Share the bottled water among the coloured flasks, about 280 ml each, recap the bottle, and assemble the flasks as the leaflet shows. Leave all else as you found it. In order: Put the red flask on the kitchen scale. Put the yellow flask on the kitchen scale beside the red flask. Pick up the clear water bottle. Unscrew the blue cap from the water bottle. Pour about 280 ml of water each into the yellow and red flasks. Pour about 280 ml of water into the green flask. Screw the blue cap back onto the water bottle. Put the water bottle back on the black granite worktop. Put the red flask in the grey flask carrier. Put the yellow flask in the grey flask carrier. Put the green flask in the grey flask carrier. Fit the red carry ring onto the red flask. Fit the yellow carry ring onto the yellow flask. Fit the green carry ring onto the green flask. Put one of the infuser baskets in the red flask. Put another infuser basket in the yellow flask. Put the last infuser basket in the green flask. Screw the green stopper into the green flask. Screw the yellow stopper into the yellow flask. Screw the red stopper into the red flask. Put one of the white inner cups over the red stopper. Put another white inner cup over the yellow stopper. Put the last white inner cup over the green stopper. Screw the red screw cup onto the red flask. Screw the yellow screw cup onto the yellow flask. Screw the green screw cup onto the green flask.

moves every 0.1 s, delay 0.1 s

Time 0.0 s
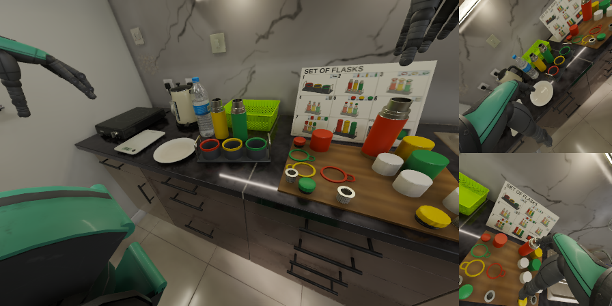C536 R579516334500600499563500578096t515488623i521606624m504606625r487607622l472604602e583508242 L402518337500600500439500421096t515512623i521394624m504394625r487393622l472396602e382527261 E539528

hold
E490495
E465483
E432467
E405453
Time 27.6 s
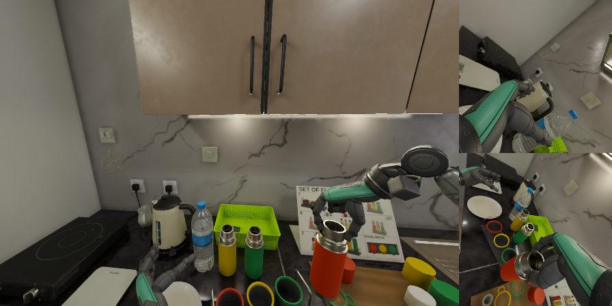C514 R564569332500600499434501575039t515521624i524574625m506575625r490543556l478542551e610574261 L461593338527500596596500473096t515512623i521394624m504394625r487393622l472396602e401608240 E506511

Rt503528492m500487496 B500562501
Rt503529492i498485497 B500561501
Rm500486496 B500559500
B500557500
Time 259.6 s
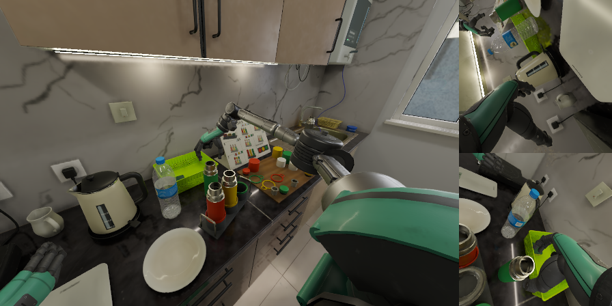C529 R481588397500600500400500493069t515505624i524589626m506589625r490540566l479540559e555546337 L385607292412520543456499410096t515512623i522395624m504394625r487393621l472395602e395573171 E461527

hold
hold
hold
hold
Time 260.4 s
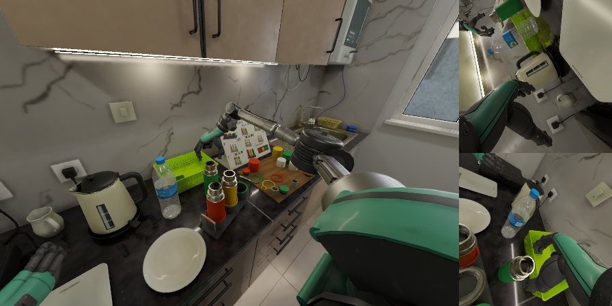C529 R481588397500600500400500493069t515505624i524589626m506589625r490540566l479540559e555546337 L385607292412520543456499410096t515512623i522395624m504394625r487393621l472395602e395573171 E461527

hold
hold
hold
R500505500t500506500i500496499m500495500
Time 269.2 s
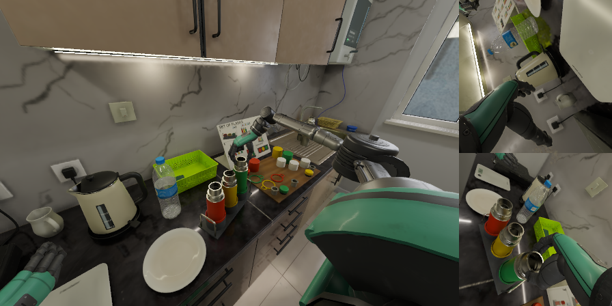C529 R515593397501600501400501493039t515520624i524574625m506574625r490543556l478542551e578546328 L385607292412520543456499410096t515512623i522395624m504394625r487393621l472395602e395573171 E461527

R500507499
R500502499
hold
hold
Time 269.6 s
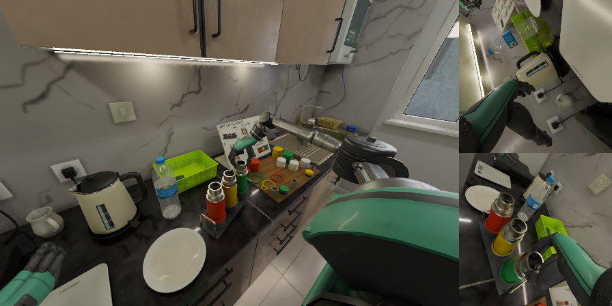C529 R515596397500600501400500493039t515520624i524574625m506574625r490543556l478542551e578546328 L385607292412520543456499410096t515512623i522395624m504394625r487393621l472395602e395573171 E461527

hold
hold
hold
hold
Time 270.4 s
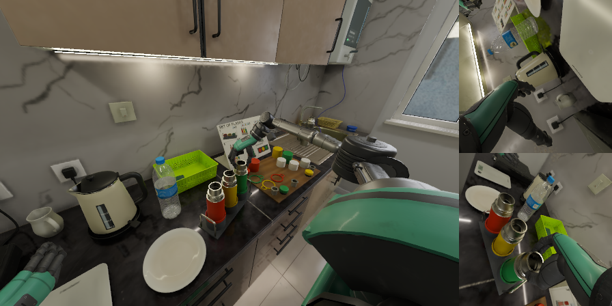C529 R516596397500600501400500493039t515520624i524574625m506574625r490543556l478542551e578546328 L385607292412520543456499410096t515512623i522395624m504394625r487393621l472395602e395573171 E461527

R500499499t501514497i499492498m501494498 L505494501502499499500
Rt500501500i500499500m500499500 L511487503505498497500
Rt500499500i500501500m500501500 L519477505509498495500
Rt500499500i500502500m499502500 L526469507513497494500
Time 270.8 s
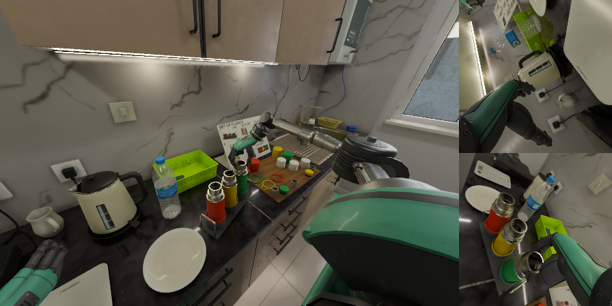C529 R516596397500600501400500493041t515518624i524575625m506574625r490543556l478542551e578546328 L388603293411520542458505409096t515512623i522395624m504394625r487393621l472395602e395575173 E461527

Rt500499500i500502500m500502500 L530464508515497494500e507519512
R500497500t500498500i500503500m500503500 L532461509516497493500e509523516
R500489500t500493500i500507500m500507500r500498502l500499501 L532460509516496492500e510524522
R500481500t500494500i500505500m500506500r500498506l501498505 L532461510516496492500
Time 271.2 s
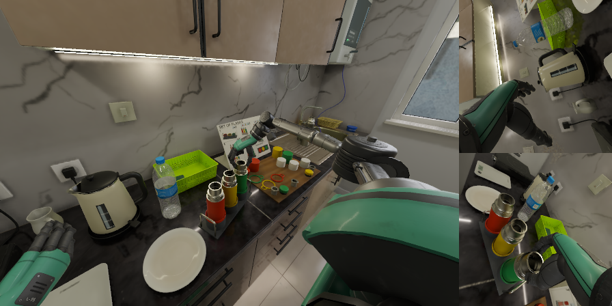C529 R516595397500600501400501493046t515516624i524578625m506577625r490543556l478542551e578546328 L401588297412520542464529411096t515512623i522395624m504394625r487393621l472395602e398583180 E461527

R500477499t500496500m501503500r500500505l500499504 L531463510515496493500
R500479499r500500503l500499503 L528466508514497494500
R500486500r500500502l500500502 L522474506511498496500
Rr500500502 L514482504507499497500
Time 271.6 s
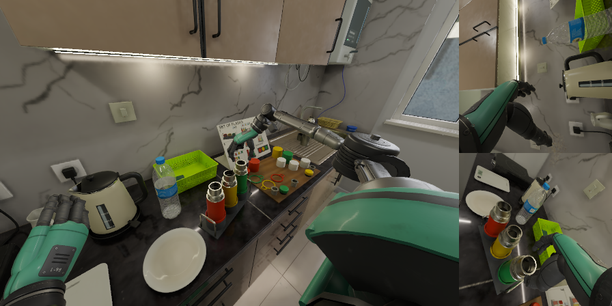C529 R515586396500600501400500493055t515511624i524582625m506582625r490541561l478540555e578544328 L414573300412520542473551418096t515512623i522395624m504394625r487393621l472395602e404593192 E461527

Rr500500502l501500502 L507491502
Rr500500502 L502497501501500500500
Rr500500502l500500502 L500500500
Rr500500502l500500502
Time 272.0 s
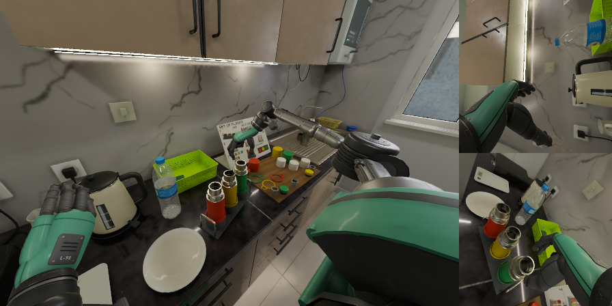C529 R515586397500600501400500493055t515511624i524582625m507582625r490541564l479540557e578544328 L416570301412520542474555420096t515512623i522395624m504394625r487393621l472395602e405594194 E461527

hold
Rr500499501
Rr500499501l501499501
B500497500
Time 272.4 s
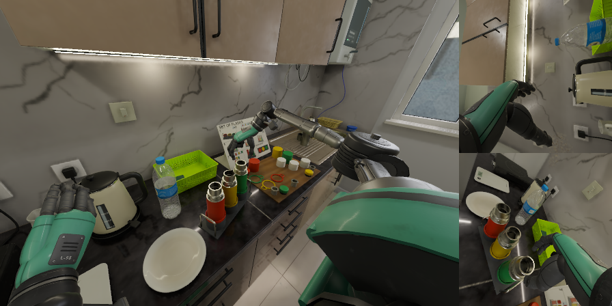C529 R515586397500600501400500493055t515511624i524582625m507582625r490541565l478540559e578544329 L416570301412520542474555420096t515512623i522395624m504394625r487393621l472395602e405594194 E461527

B500491500
B500484500
R503501502 B500477500
B500470500
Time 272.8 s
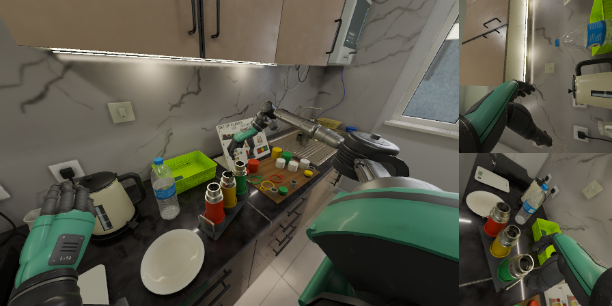C529 R516585397501600501400501493055t515511624i524582625m507582625r490540566l479539560e580544330 L416570301412520542474555421096t515512623i522395624m504394625r487393621l472395602e407594196 E461527

B500464500
B500460500
B501456501
B501452501
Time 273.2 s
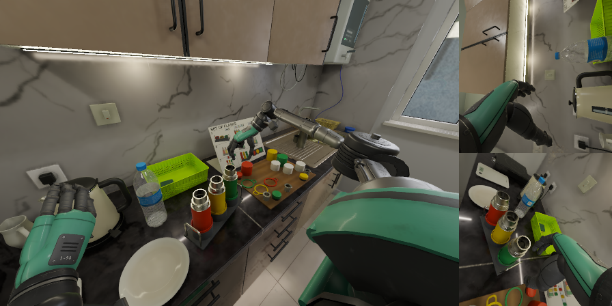C529 R515586397501600501400501493055t515511624i524582625m507582625r490540566l479539560e580544330 L416570301412520542474555420096t515512623i522395624m504394625r487393621l472395602e407594196 E461527

B500448500
B500446500
B500444500
B500443500
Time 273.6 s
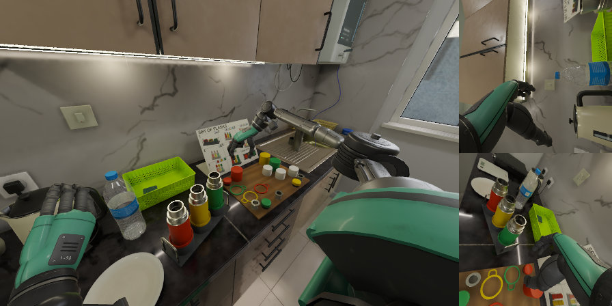C529 R515586397500600501400501493055t515511624i524582625m507582625r490540566l479539560e580544330 L416570301412520542474555420096t515512623i522395624m504394625r487393621l472395602e408594196 E461527

B500444500
B501445501
B501447501
B500449500
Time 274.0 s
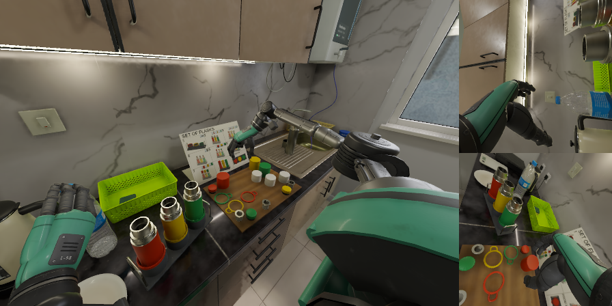C529 R515586397500600501400500493055t515511624i524582625m507582625r490540566l479539560e580544330 L416569301412520542474555420096t515512623i522395624m504394625r487393621l472395602e407594196 E461527

B500453500
B500457500
B500463500
B500468500
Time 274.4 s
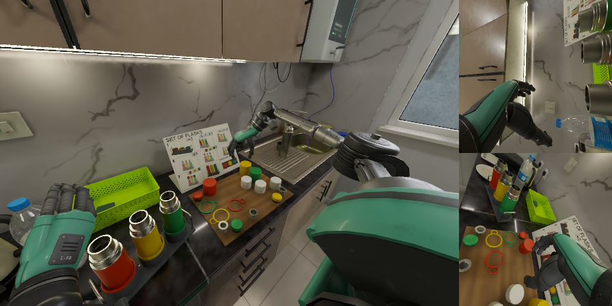C529 R515586396500600501400500493055t515511624i524582625m507582625r490540566l479539560e579544329 L416569301412520542474555420096t515512623i522395624m504394625r487393621l472395602e406594195 E461527

B500474500
B500480500
B500487500
B500493500
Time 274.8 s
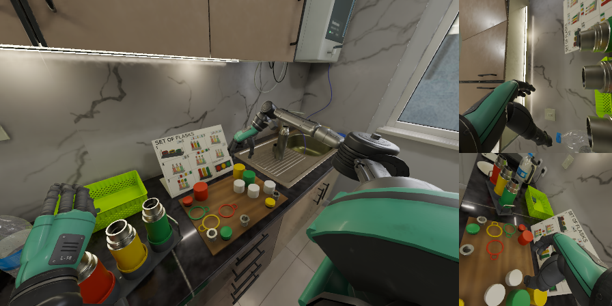C529 R515586396500600501400500493055t515511624i524582625m507582625r490540566l479539560e578544328 L416569301412520542474555420096t515512623i522395624m504394625r487393621l472395602e405594194 E461527

hold
hold
hold
hold
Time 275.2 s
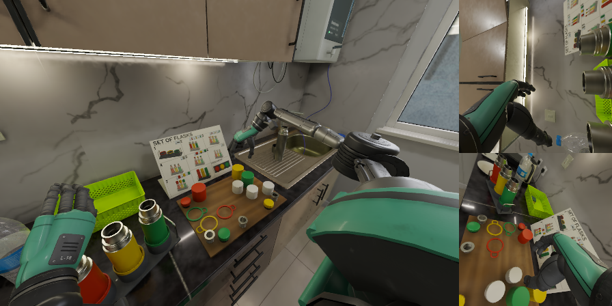C529 R515586397500600501400501493055t515511624i524582625m507582625r490540566l479539560e578544329 L416570301412520542474555420096t515512623i522395624m504394625r487393621l472395602e405594194 E461527

hold
hold
hold
hold
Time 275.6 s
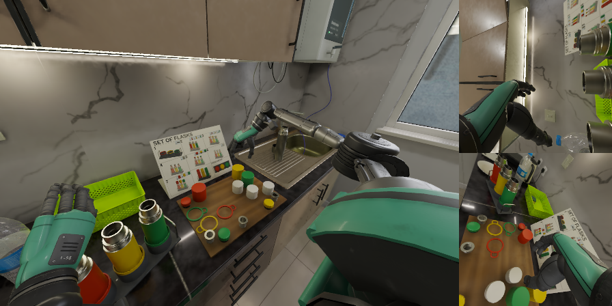C529 R515586396500600501400500493055t515511624i524582625m507582625r490540566l479539560e578544328 L416570301412520542474555420096t515512623i522395624m504394625r487393621l472395602e405594194 E461527

hold
hold
E504503
E522517
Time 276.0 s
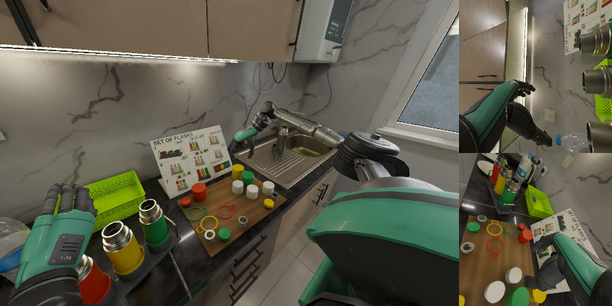C529 R516586397500600501400501493055t515511624i524582625m507582625r490540566l479539560e578544328 L416570301412520542474555420096t515512623i522395624m504394625r487393621l472395602e405594194 E461527

E547536
E564550
E561547
hold
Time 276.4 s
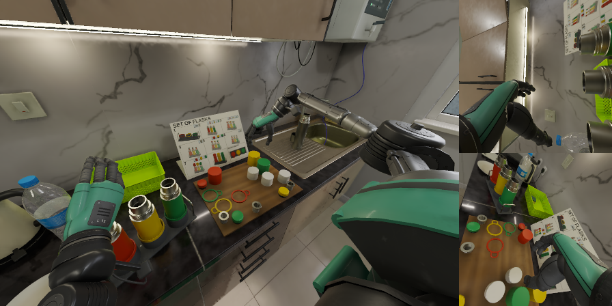C538 R546583392501600501401501512055t515511624i524582625m507582625r490540566l479539560e595541313 L431566316421520558460555427096t515512623i522395624m504394625r487393621l472395602e400591213 E472536

hold
hold
hold
hold
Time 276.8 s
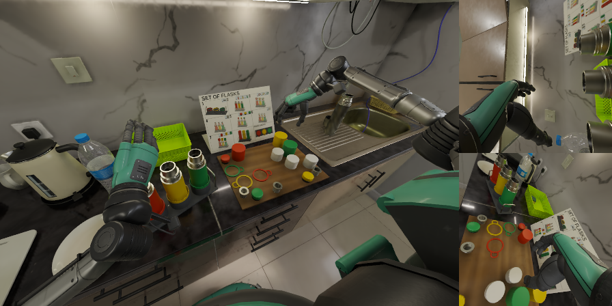C542 R562581387501600501402500522055t515511624i524582625m507582625r490540566l479539560e603540304 L440565323427520566453555431096t515512623i522395624m504394625r487393621l472395602e399589224 E477540

hold
hold
hold
hold
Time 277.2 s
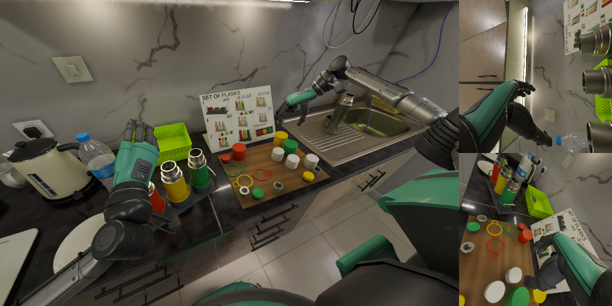C542 R562581387501600501402500522055t515511624i524582625m507582625r490540566l479539560e603540304 L440565323427520566453555431096t515512623i522395624m504394625r487393621l472395602e399589224 E477540

hold
hold
hold
hold
